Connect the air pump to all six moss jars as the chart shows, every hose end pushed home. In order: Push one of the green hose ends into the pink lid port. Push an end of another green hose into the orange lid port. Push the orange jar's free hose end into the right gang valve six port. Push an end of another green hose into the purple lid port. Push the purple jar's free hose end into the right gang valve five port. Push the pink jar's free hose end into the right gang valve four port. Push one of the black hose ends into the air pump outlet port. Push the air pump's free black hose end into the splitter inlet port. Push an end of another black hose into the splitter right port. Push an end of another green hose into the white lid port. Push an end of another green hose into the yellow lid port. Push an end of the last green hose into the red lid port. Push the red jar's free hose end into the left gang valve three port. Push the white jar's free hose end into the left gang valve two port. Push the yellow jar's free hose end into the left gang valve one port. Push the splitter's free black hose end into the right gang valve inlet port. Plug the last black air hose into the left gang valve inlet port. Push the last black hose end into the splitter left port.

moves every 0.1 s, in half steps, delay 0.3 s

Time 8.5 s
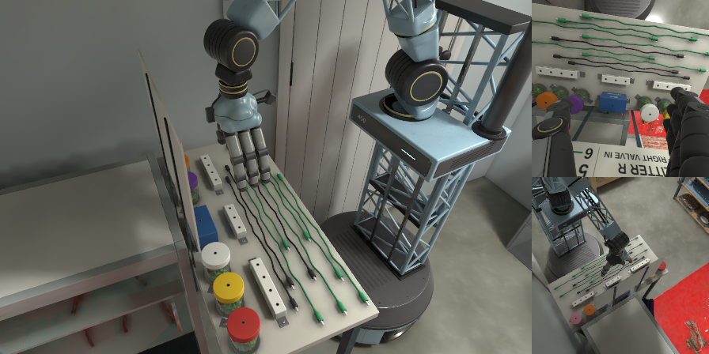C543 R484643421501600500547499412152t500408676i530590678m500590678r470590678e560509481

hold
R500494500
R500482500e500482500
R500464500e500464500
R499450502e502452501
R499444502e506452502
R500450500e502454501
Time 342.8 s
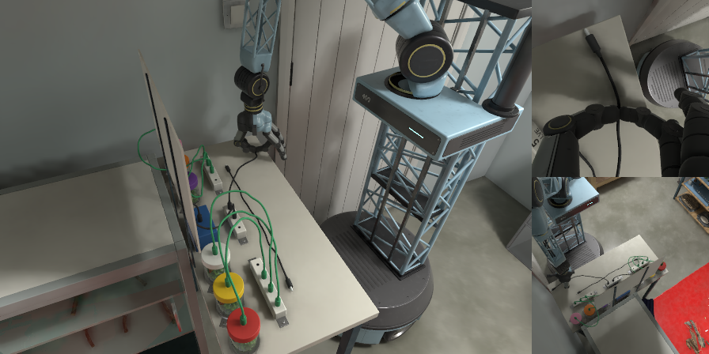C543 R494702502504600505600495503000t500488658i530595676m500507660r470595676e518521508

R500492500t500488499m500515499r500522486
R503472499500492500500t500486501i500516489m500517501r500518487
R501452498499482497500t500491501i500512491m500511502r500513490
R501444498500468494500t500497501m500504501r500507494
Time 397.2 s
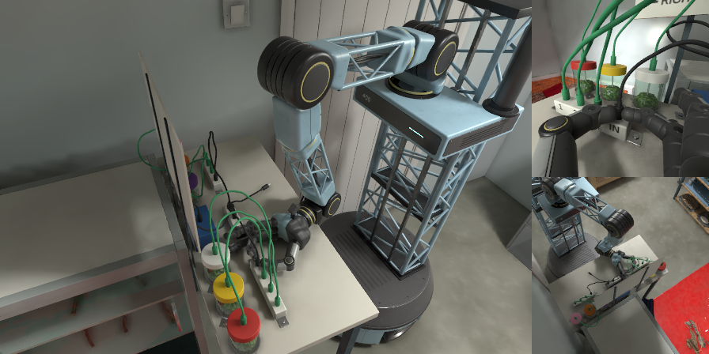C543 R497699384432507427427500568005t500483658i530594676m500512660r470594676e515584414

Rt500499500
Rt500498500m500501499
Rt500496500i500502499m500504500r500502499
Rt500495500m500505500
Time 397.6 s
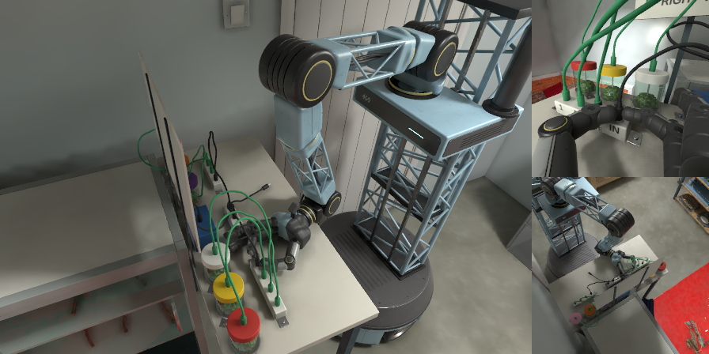C543 R497698384432508427427500568007t500483658i530594676m500513661r470594676e516583413

R503500503t500497500i500505498r500505498
R517498512t500501500i500515492m500502500r500517491
R533494522i500517490r500520489
R550490527i500516490r500516490
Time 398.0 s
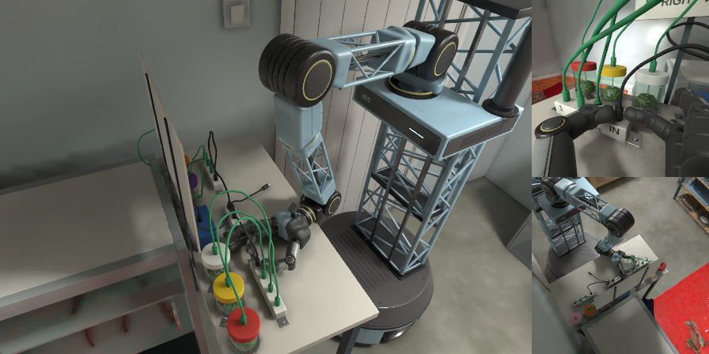C543 R497698384432508427427500568014t500479658i530596676m500517660r470596675e516582413

R558490530i500514490r500513490e482522517
R548498527i500510492r500507495e443530563
R530498518i500507495r500508494e420532602
R518494515r500510493e423530609
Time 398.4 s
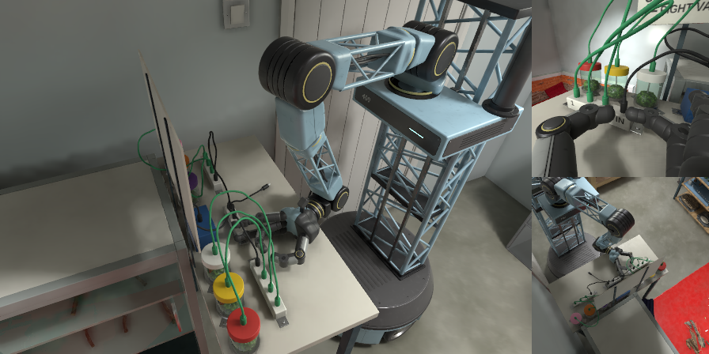C543 R505697388432508427427500568014t500480658i530614665m500518660r470612667e516584413

R520492511r500515488e446528585
R520494511r500517486e461526565
R523496514499500502500e461534567
R525494513i500501499r500502498e459540577
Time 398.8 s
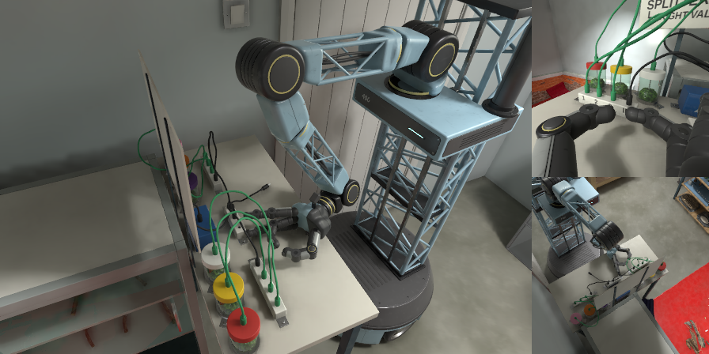C543 R512696391432508427427500568014t500480658i530623658m500518660r470613667e503589429

R520494509r500497502e472532558
Rr500497503
Ri500501499
R500502500
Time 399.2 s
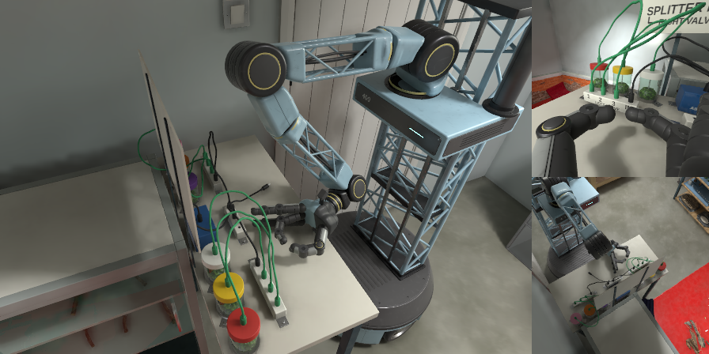C543 R517694394431508428428500569014t500480658i530623658m500518660r470627655e495596443

hold
hold
R497498497508502494500t500497500m500503500
R496496494518506489500t500495500m500505500
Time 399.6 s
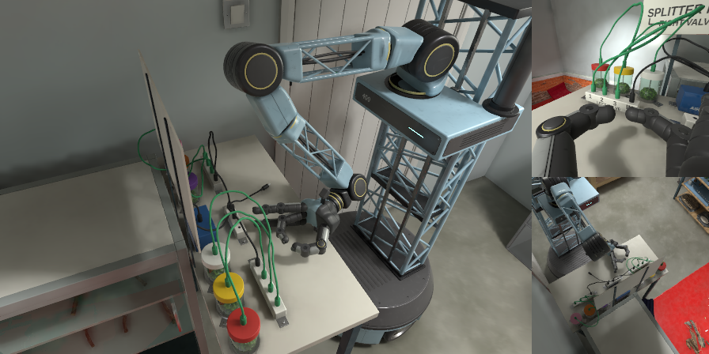C543 R517694394432507427427500569014t500480658i530624657m500518660r470625657e493598447

R492494491529510482500
R491494489535512478500
R489492488541516473500e511392531
R490492486544518470500e505404554
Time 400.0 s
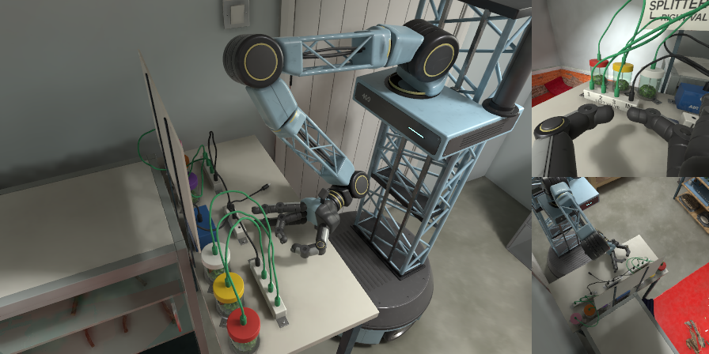C543 R517694393430516430429497570020t500477658i530625657m500521660r470625657e493593448

R491494489542518470500e493430578
R489494490537516470500e490452579
R487494494535514470500e502444556
R485492499536516468500e516424533
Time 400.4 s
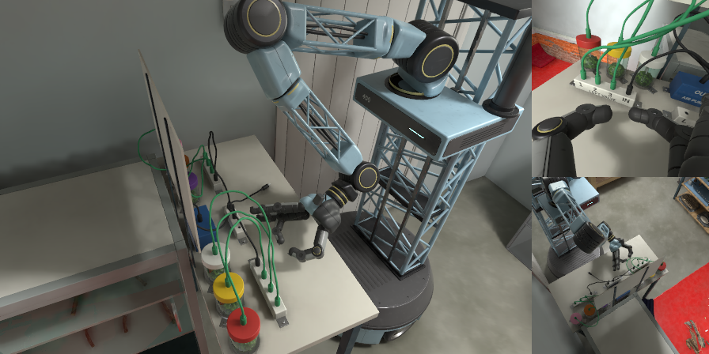C543 R514694390429547447436489576023t500476658i530625657m500522660r470625657e494575454

R487494513535516463500e516430541
R483496543535514459500e515432568
R476496576534512456500e518424590
R475494606528506455500e523422615
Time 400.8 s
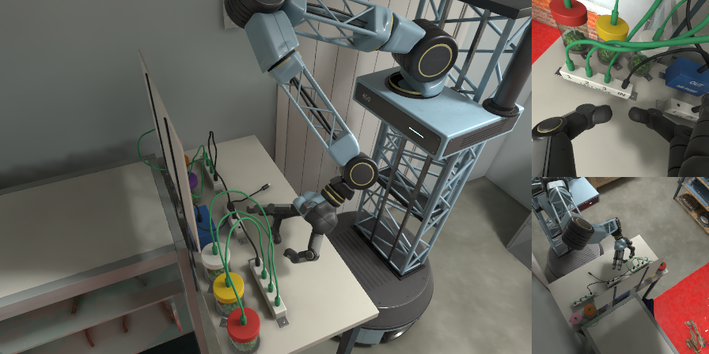C543 R512693390437572470442482580023t500476658i530625657m500522660r470625657e495563465

R476496621523502455500e525430627
R475498631520500458500e530440624
R475500631520500460500e532452612
R478500630519498462500e530466605
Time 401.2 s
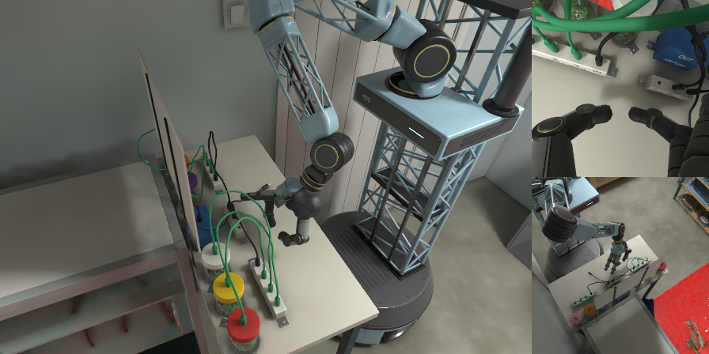C543 R509692407460591491442483580023t500476658i530625657m500523660r470625657e498549482

R478504628521496463500
R478510623520496465500e515494575
R481516612520496467500
R485526596518498472500
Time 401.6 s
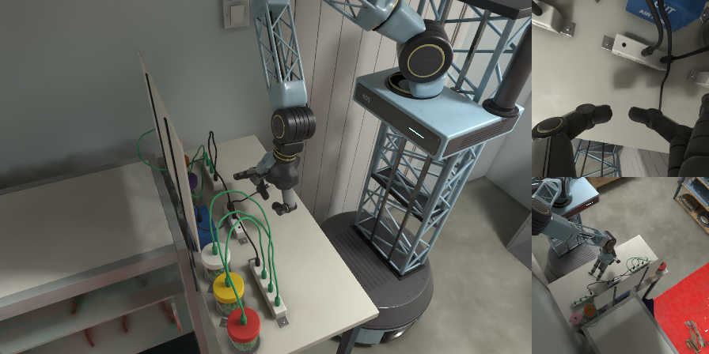C543 R505692433486599502437489577023t500476658i530625657m500523660r470625657e504539506

R488536580514498477500
R491536558511498485500
R495530540510498489500
R497518522
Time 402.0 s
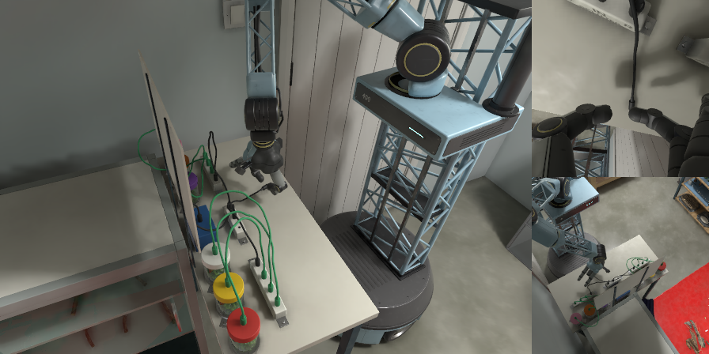C543 R502696454507599514434494574023t500476658i530625657m500523660r470625657e506540520

hold
hold
R500500500
R500504500
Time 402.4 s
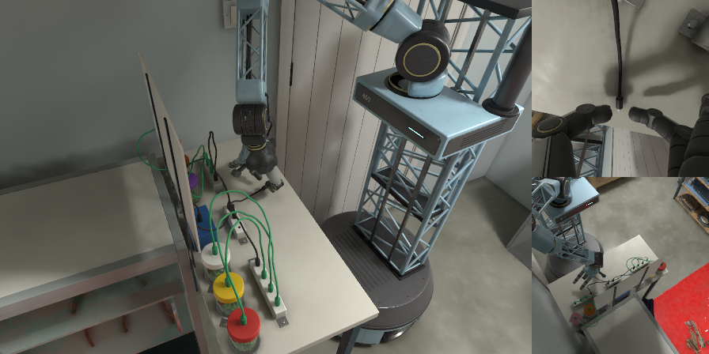C543 R501701461514597518432496574023t500476658i530625657m500523660r470625657e503547524

R500514500499498502500
R500524500497496503500
R502526501496498505500
R502522501
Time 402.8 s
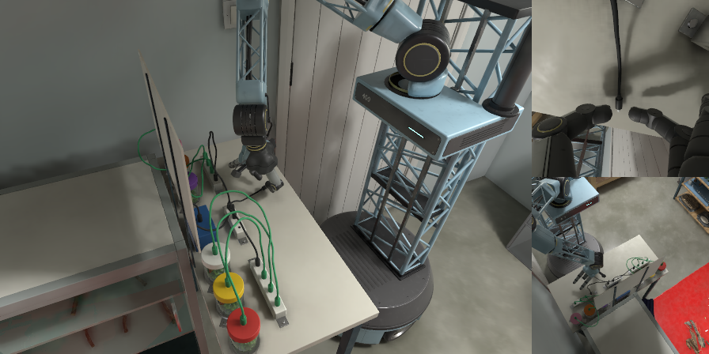C543 R501702461513597519432495573023t500476658i530625657m500523660r470625657e503547524

R502516501499498502500
R500510500
R500504500
hold
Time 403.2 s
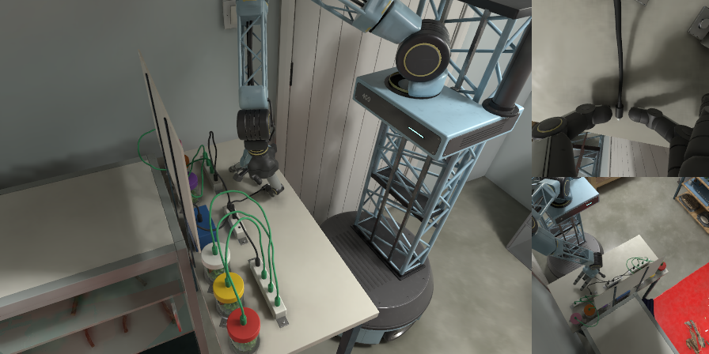C543 R501707461511598517431495573023t500476658i530625657m500523660r470625657e501550523

hold
Rt500505500m500496500
Rt500506500m500494500
hold
Rt500504500m500494500
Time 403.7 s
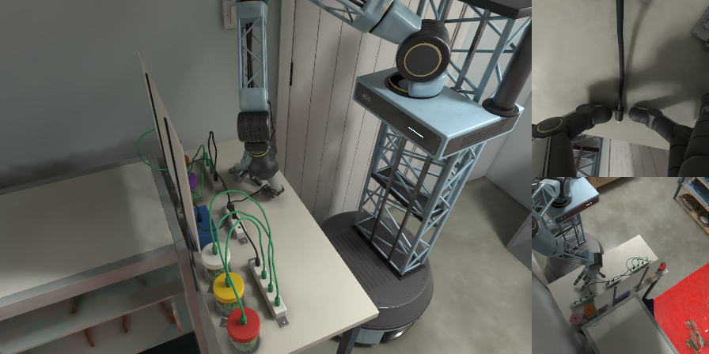C543 R501707461510598517431495572023t500476658i530625657m500522660r470625657e501551523

Rt500503500m500494500
Rt500503500m500494500
Rt500504500m500498500
Rt500504496i500497502m500491494r500498501
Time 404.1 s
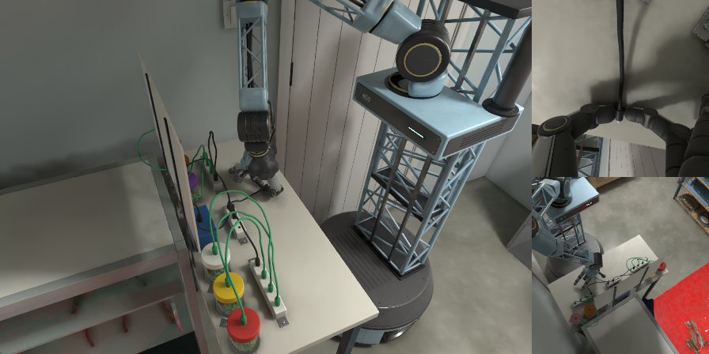C543 R501707461510598517431495572011t500481658i530625657m500516661r470625657e501550523

Rt500510493i500493506m500481488r500495504
Rt500514489i500493506m500474481r500493506
Rt500514491i500492506m500476483r500492506
Rt500516491i500492506m500474483r500492506
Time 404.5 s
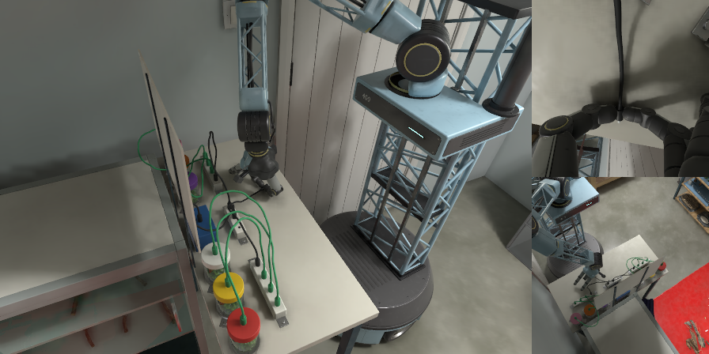C543 R501707461510598517431495572006t500483658i530623659m500513660r470623659e501550523

Ri500492506r500492506
Ri500492505r500492505
Rt500516490i500492505m500474482r500492505
R502490494499504502500i500492505r500492505
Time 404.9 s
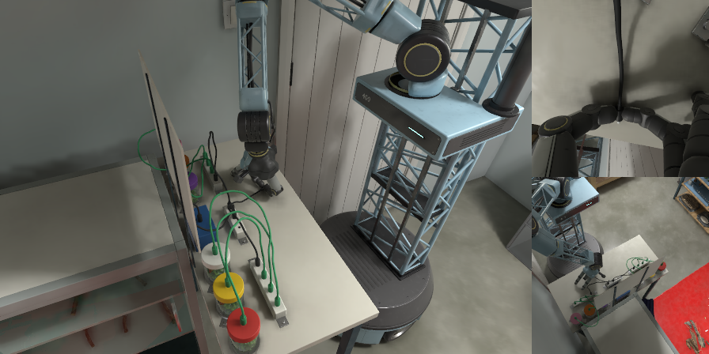C543 R501707461510598517431495572005t500484658i530614665m500512660r470614666e501550523

R504468482498510506500i500492505r500492505
R506448464500518513500i500492505r500492504
R508438446502528520500i500492505r500495502
R511444428502534524500e520444429
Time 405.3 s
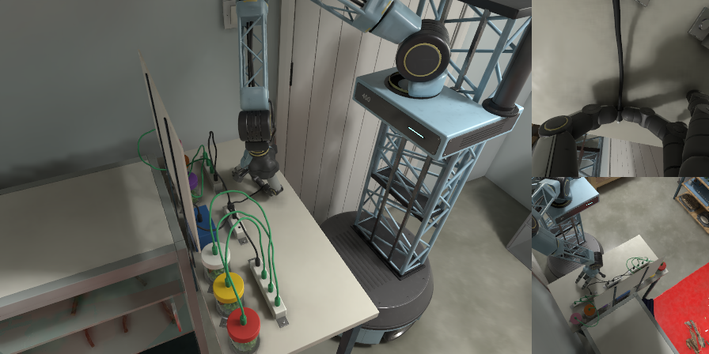C543 R501706460509598517432494573005t500484658i530608670m500512660r470604672e501549522

R513456418506538527500i500495502r500496501e512458407
R514468414508540528500e500482399
R513472410510540527500e496494391
R513476411512540527500i500497501e498498381
